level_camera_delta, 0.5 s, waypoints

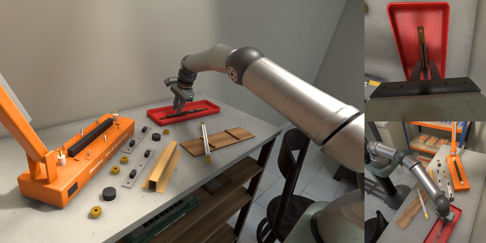R 31 425 966, -13 98 16, -60 -21 77, 22. Base. Camera 465, 6 45 89, 99 -13 0

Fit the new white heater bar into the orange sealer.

R521444448496452487505 B500500500
